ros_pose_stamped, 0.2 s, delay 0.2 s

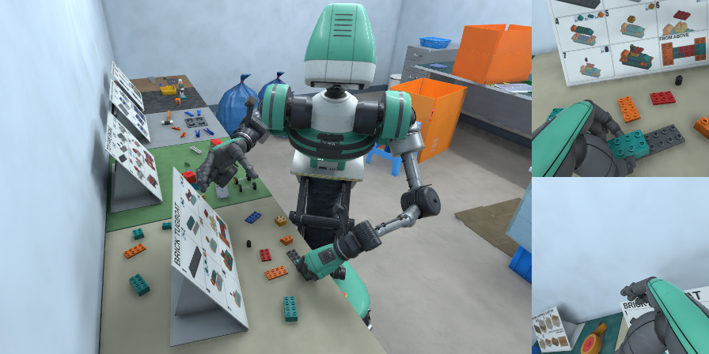R 575 -219 368, 85 44 -28, 46 -89 1, 96, tips 15 -12 123, 21 106 124, 4 106 125, -13 107 122, -28 104 102. L 481 -27 26, -37 -29 -88, -62 79 0, 14, tips 17 -26 124, 16 -66 125, 7 -45 62, -10 -43 56, -21 -41 51. Base. Camera 1182 0 754, -84 -18 -51, -21 98 0
right_pose: {position: {x: 0.5751, y: -0.2187, z: 0.3677}, orientation: {x: -0.778, y: -0.193, z: -0.582, w: 0.139}}
right_gripper: {position: 0.0960}
right_thumb: {thumb_x: 0.0149, thumb_y: -0.0119, thumb_z: 0.1231}
right_index: {index_x: 0.0211, index_y: 0.1056, index_z: 0.1242}
right_middle: {middle_x: 0.0039, middle_y: 0.1062, middle_z: 0.1253}
right_ring: {ring_x: -0.0126, ring_y: 0.1067, ring_z: 0.1216}
right_little: {little_x: -0.0281, little_y: 0.1044, little_z: 0.1022}
left_pose: {position: {x: 0.4812, y: -0.0270, z: 0.0258}, orientation: {x: 0.316, y: -0.917, z: 0.079, w: 0.229}}
left_gripper: {position: 0.0142}
left_thumb: {thumb_x: 0.0166, thumb_y: -0.0262, thumb_z: 0.1240}
left_index: {index_x: 0.0156, index_y: -0.0661, index_z: 0.1249}
left_middle: {middle_x: 0.0066, middle_y: -0.0448, middle_z: 0.0624}
left_ring: {ring_x: -0.0100, ring_y: -0.0426, ring_z: 0.0563}
left_little: {little_x: -0.0215, little_y: -0.0415, little_z: 0.0513}
base: {forward: 0.0000, left: 0.0000, turn_left: 0.000}

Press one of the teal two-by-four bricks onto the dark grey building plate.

right_pose: {position: {x: 0.5766, y: -0.2191, z: 0.3668}, orientation: {x: -0.778, y: -0.193, z: -0.581, w: 0.139}}
left_pose: {position: {x: 0.4804, y: -0.0277, z: 0.0073}, orientation: {x: 0.316, y: -0.916, z: 0.077, w: 0.234}}
left_gripper: {position: 0.0000}
left_thumb: {thumb_x: 0.0191, thumb_y: -0.0573, thumb_z: 0.1120}
left_index: {index_x: 0.0202, index_y: -0.0371, index_z: 0.1130}
left_middle: {middle_x: 0.0066, middle_y: -0.0448, middle_z: 0.0623}
left_ring: {ring_x: -0.0105, ring_y: -0.0421, ring_z: 0.0567}
left_little: {little_x: -0.0207, little_y: -0.0407, little_z: 0.0521}
base: {forward: -0.0001, left: -0.0002, turn_left: 0.000}
